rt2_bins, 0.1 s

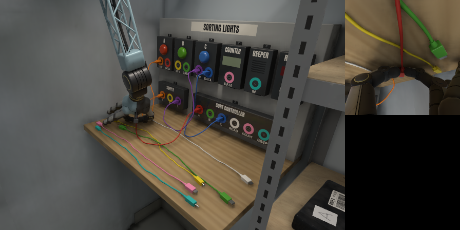R 707 294 7, 23 49 -84, -84 54 9, 7, tips 0 -17 156, 30 130 152, 0 13 160, -30 122 159. Camera 255 -535 447, 57 71 -40, 79 -62 3

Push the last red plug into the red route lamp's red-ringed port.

0 128 128 128 128 128 128 255 128 128 128 128 127 130 128 128 128 128 128 128
